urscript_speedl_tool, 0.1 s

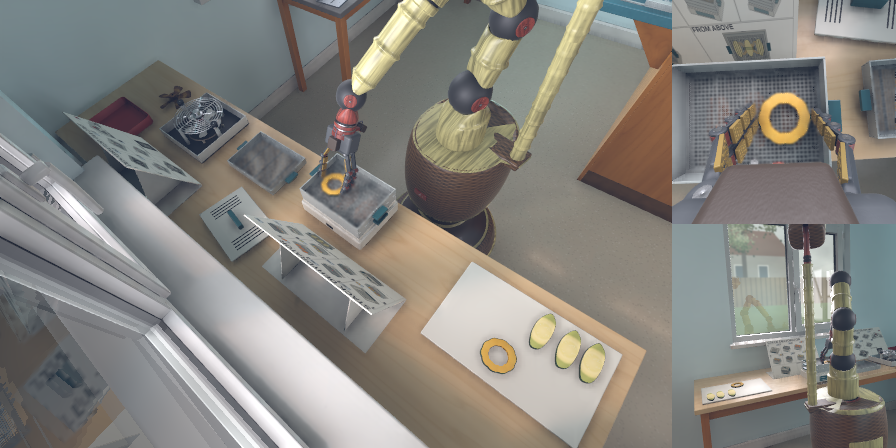R -111 918 693, -28 91 -31, -74 0 67, 88. Base. Camera 1780, -10 86 50, 99 11 0

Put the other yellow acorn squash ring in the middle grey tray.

speedl(in_tool([0.027, 0.000, -0.062, 0.00, 0.00, 0.00]), a=5)
rq_move(66)
set_base([0.000, 0.000, 0.00])
